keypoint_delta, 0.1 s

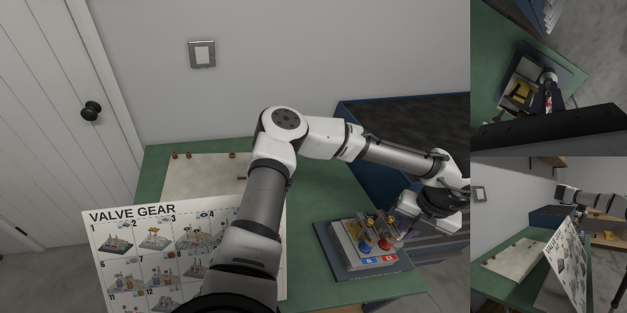R 437 550 280, 0 100 0, 81 0 -59, 11. Base. Camera 658, 0 70 71, 100 0 0

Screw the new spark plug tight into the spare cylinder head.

R499501500515500500484500501 B500500500
